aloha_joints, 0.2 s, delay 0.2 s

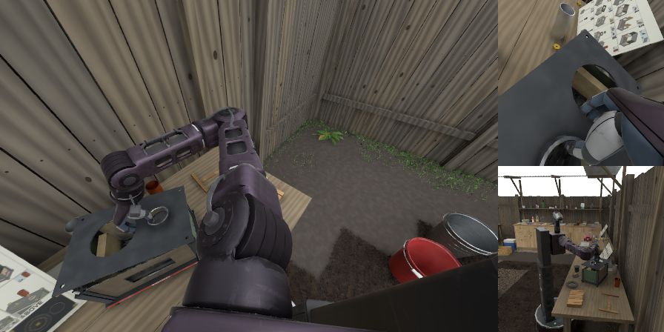R joints 50 80 -56 130 75 -72 22, 366 -266 922, -28 -14 -95, 85 42 -31, 22, tips 12 23 104, 20 60 105, 6 56 104, -9 36 47, -18 35 42. Torso joints 651. Base. Head -85 46. Camera 59 -85 1373, 6 -69 -72, -100 -9 0
[0.876, 1.404, -0.970, 2.262, 1.305, -1.264, 0.389, 0.28, 0.012, 0.023, 0.104, 0.020, 0.060, 0.105, 0.006, 0.056, 0.104, -0.009, 0.036, 0.047, -0.018, 0.035, 0.042, 0.651, 0.000, 0.000, 0.000, -1.484, 0.801]

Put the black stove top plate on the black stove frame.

[0.858, 1.399, -0.979, 2.257, 1.295, -1.233, 0.353, 0.09, 0.017, 0.050, 0.093, 0.018, 0.040, 0.098, 0.005, 0.045, 0.100, -0.009, 0.036, 0.046, -0.018, 0.035, 0.042, 0.651, 0.000, 0.000, 0.000, -1.483, 0.801]
